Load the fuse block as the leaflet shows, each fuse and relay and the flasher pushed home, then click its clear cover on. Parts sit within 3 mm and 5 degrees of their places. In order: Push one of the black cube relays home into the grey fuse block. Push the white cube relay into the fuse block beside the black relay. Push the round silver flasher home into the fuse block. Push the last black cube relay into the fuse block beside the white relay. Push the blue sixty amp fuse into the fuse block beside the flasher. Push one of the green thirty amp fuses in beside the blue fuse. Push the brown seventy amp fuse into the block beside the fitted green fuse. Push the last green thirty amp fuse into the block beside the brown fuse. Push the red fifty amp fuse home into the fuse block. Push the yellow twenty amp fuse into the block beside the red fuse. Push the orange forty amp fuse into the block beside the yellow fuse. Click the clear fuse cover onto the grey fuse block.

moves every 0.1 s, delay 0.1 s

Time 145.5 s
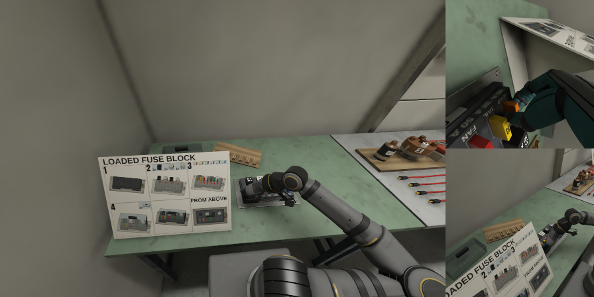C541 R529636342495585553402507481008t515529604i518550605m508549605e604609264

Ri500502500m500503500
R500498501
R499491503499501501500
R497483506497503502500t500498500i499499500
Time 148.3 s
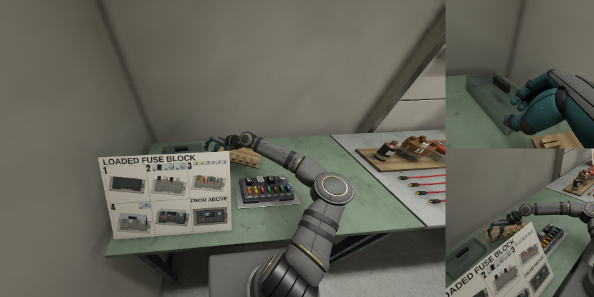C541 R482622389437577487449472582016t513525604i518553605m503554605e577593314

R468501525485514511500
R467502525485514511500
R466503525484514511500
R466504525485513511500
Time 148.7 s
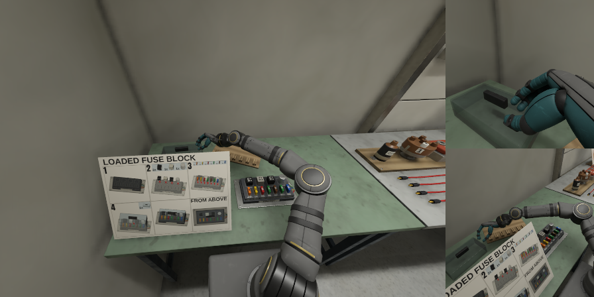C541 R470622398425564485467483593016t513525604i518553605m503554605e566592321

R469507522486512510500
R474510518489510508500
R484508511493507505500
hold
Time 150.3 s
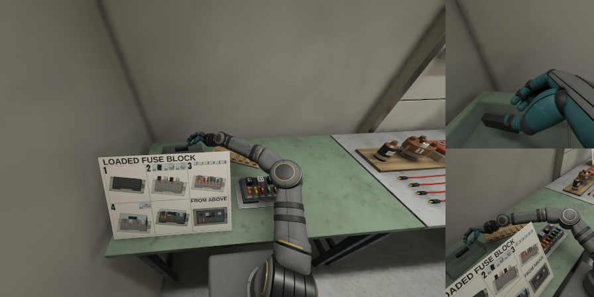C541 R456625407414550488486500599017t513524604i518554605m503554605e551594327

R479515496
R484517497
R489516498
R495510500
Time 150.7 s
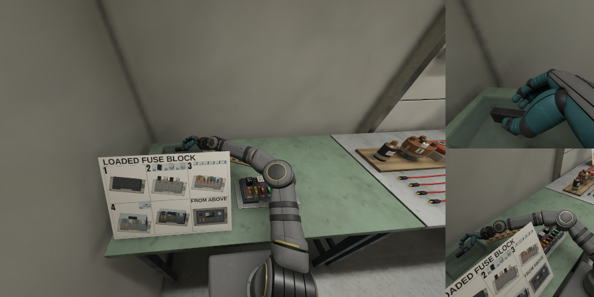C541 R449630405414550488486500599026t513520604i518558605m503559605e546595328

R498504500
R500501500
hold
hold
Rt500505500i500496500m500495500
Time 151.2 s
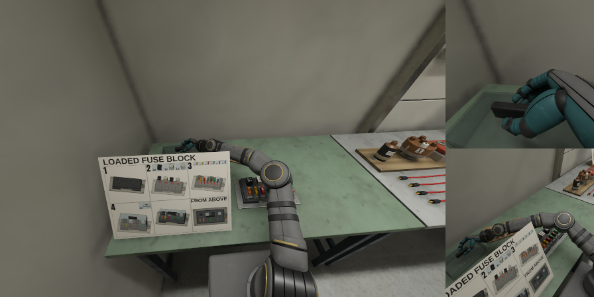C541 R447633405414550488487500599026t513520604i518558605m503559605e545597328

hold
Rt500505500i500496500m500495500
Rt500504500i500496500m500495500
Rt500503500i500496500m500495500
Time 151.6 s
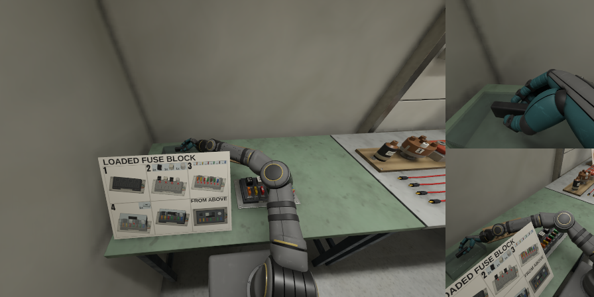C541 R447633405414550488487500599017t513525604i518554605m503554606e545597328

Rt500504500i500495500m500500499
Rt500504500i500495500
Rt500501500i500499500m500498500
Rt500505498i499497498m500496499
Rt501509497i499494497m500495499
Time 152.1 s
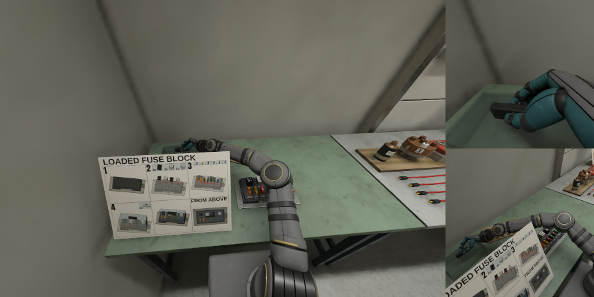C541 R447633405414550488487500599012t513527605i518551606m503552605e545597328

R502495499t501510496i499493497m500495498
R506487498t501510497
R515481494
R527479488
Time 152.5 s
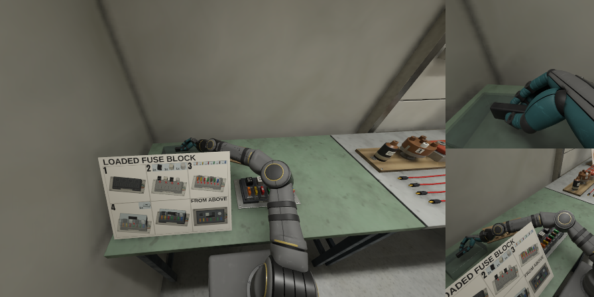C541 R448631405414550488487500599010t513528604i517550605m503550605e546596328

R540479483500501500500
R549479478
R554480475e551484473
R557481474500500500500e552489469
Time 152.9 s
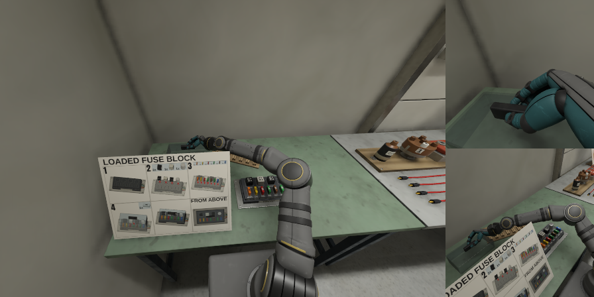C541 R460624400414550490488500599010t513528604i517550605m503550605e557588322

R557482473e550492465
R557483473500500500500e547495462
R557484472499500500500e544498459
R557485471e542502456
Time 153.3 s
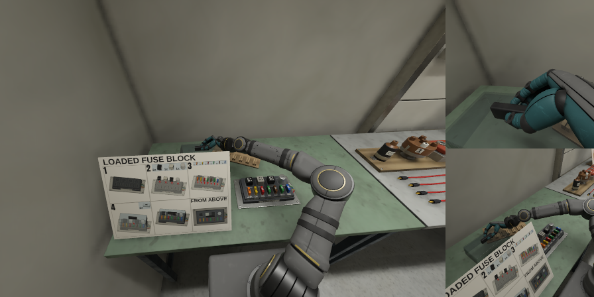C541 R480618390414550490489500599010t513528604i517550605m503550605e575584310

R557486471500500500500e539505454
R556487470500501500500e535508452
R556487470e532511451
R556488469e528514450
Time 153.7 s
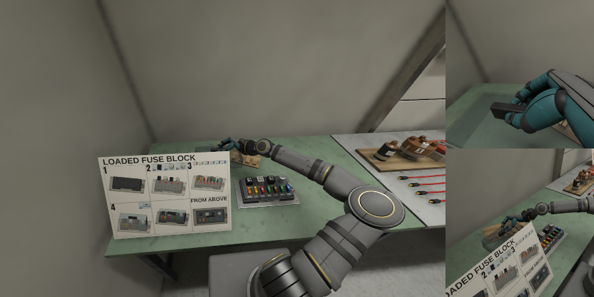C541 R500613380414550492490500600010t513528604i517550605m503550605e589584294

R557489469e523515450
R557491468500500501500e519517449
R556492468e515519450
R556494468e511520451
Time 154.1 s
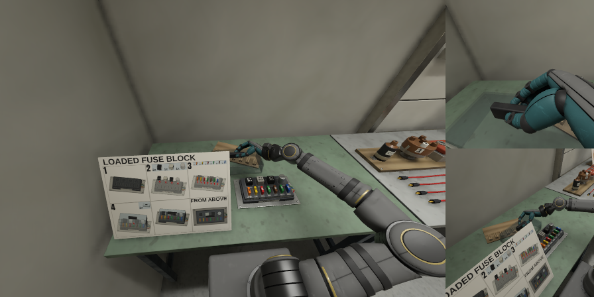C541 R520610369414550492491500600010t513528604i517550605m503550605e597589275

R555496467500500500500e507522453
R555500467
R549508470
R540519477499500500500
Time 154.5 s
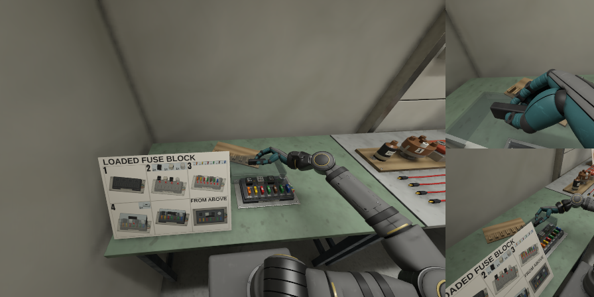C541 R540608357414550493492499600010t513528604i517550605m503550605e600597258

R526526485
R513529493t500510497i500494499
R504524498
hold
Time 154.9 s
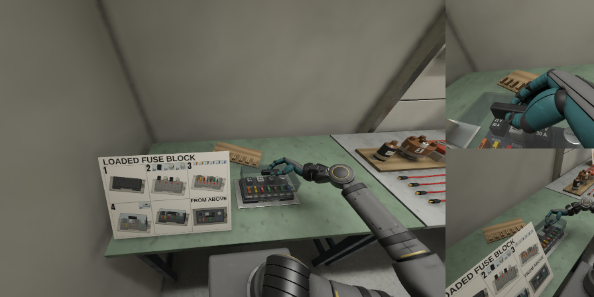C541 R551616350414550493492500600010t513528604i517550605m503550605e600603250

hold
hold
hold
hold
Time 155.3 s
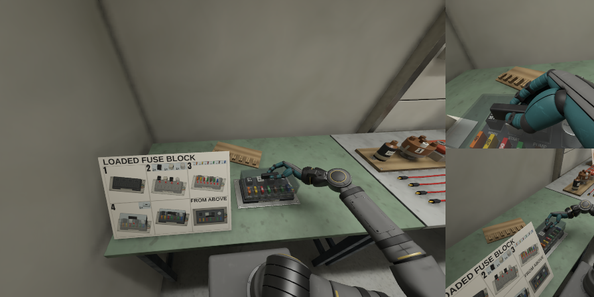C541 R551620350414550493492500600010t512528604i518550605m503550605e601605250

hold
R500500501
hold
hold
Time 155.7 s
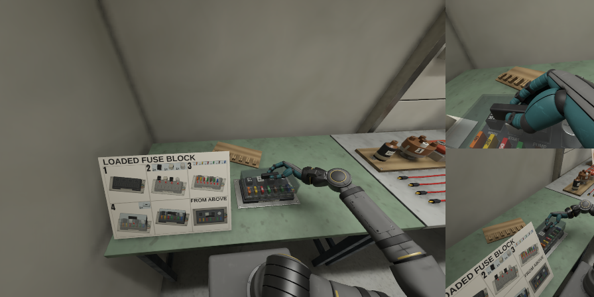C541 R551620350414550493492500600010t512528604i518550605m503550605e601604250

R500503501501502501500
R500506502501504502500
R500508501501504502500
R500508501
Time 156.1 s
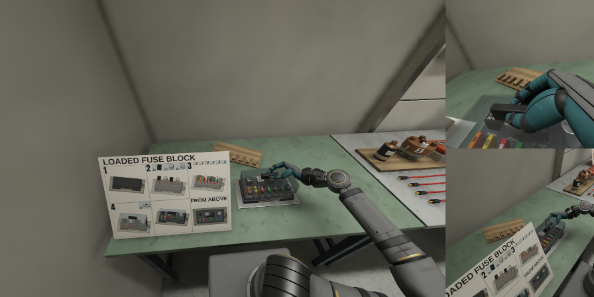C541 R551621351413549495494499600010t512528604i518550605m503550605e601605249

R500508501
R500509501
hold
hold
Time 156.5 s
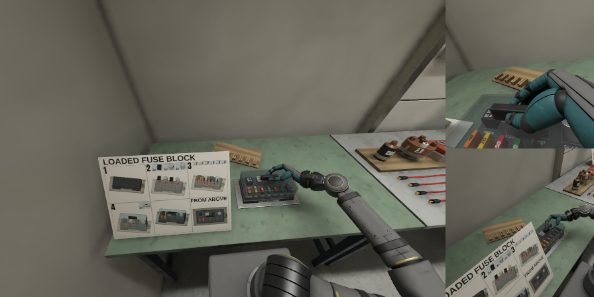C541 R551624351412548497496499600010t512528604i518550605m503550605e601607248

hold
hold
R500502500500499501500t502518493i499489495m501493497
R499503500t504529486i499481491m501489495
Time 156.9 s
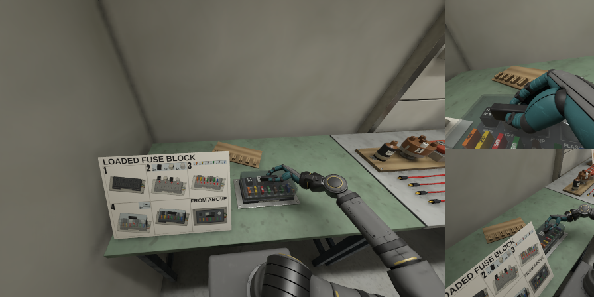C541 R551625351412548497496499600010t512528604i518550605m503550605e601607248

R499504500t505533482i499479489m501488494
R499505501t505533482i499478489m501487494
R499506501
R499507501m500487494
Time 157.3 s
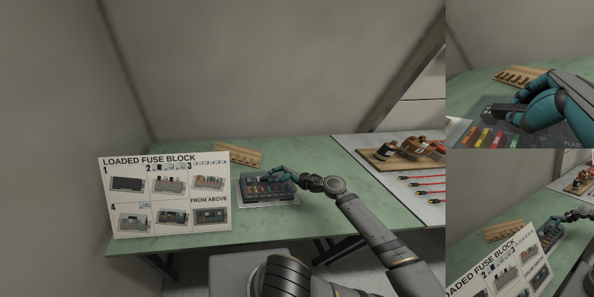C541 R551626351412547497495499600008t513529604i518549605m505550605e601608248

R499508501
R499509501
R499509501
R498507501
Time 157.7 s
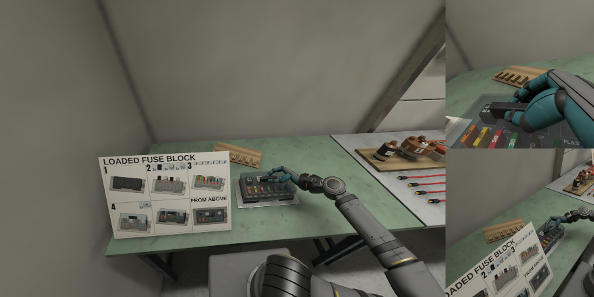C541 R551627351412547497496498600008t515529604i520549605m505550605e601609249

R499501501
R499495501
R499494501
hold
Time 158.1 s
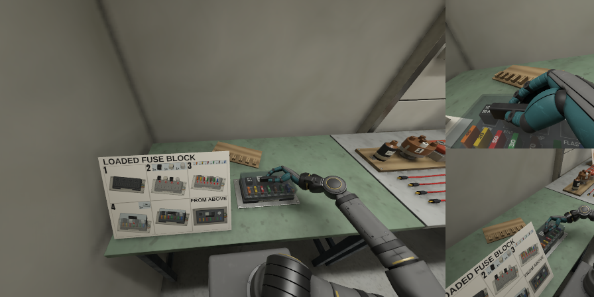C541 R551626351412547496495499600008t514529604i519549605m505550605e601608248

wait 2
Rt503518493i498489495m500493497
Rt501500500i501500500m500499500
Rt500499500i501501500m500501500
Rt501499500i501502500m500502500
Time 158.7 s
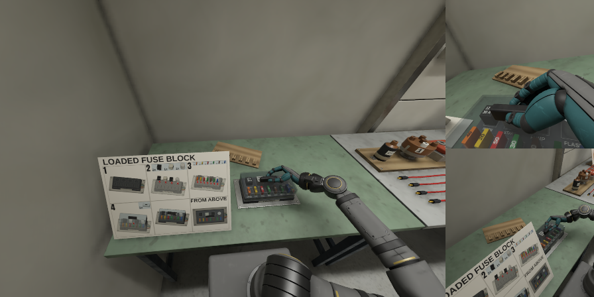C541 R551626351412548497495499600010t512528604i518549605m504550605e601608248

Rt501499500i500502500m500502500
Rt501498500i500503500m500503500
Rt501492500i500508500m500508500
Rt500493500i499507500
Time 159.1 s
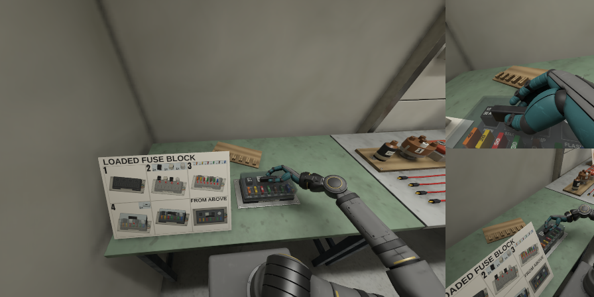C541 R551625351412547497495499600014t512525604i519552605m504552606e601608248

Rt500495500
Ri499502500
Ri499501500
Rm499500500
R500497501
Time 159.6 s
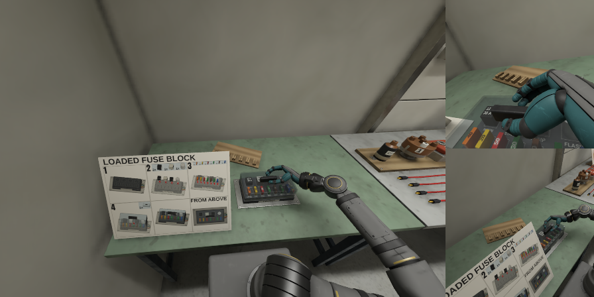C541 R551625351412547496495499600028t512519604i518559605m504560606e601608248

R500491501
R500482501e500497500
R500472500
R504462496
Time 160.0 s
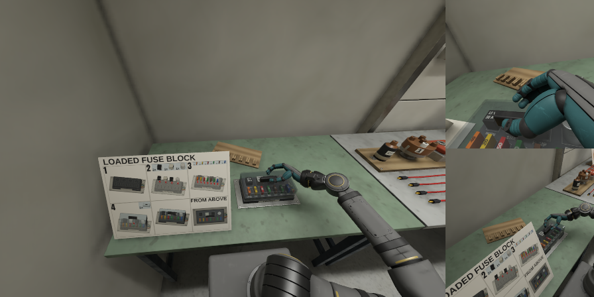C541 R551621351412547497495499600029t512519604i518560605m503560606e601607248

R511454490
R521452481
R531456472
R530467473
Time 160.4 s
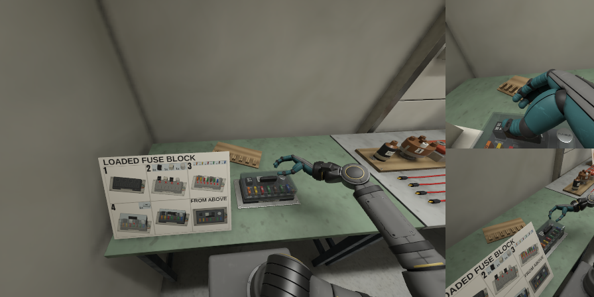C541 R556606346412548497496499600029t512519604i518560605m503560606e599602246

R519482483
hold
hold
hold
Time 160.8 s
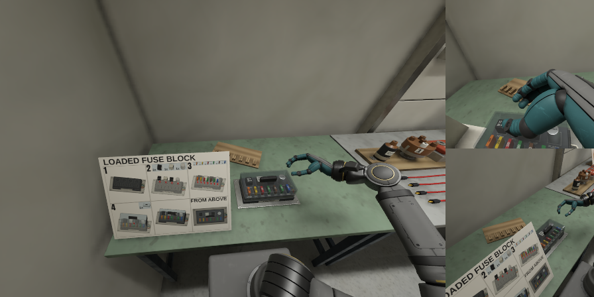C541 R562599340412548497496499600029t512519604i518560605m503560606e597601241

hold
hold
hold
hold
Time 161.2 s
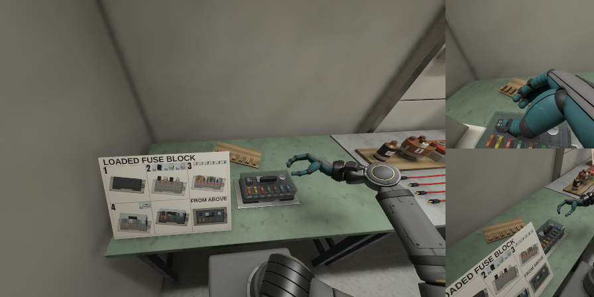C541 R562599340412547497495499600029t512519604i518560605m503560606e597602241

hold
hold
hold
hold
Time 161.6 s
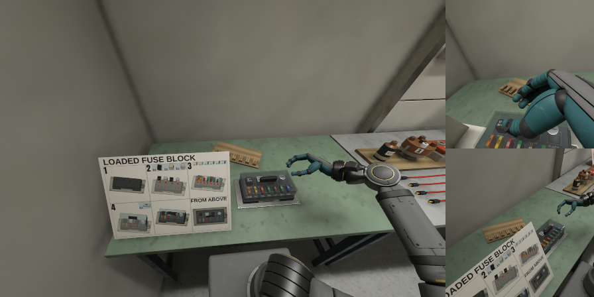C541 R562599340412547496495499600029t512519604i518560605m503560606e597602241

done
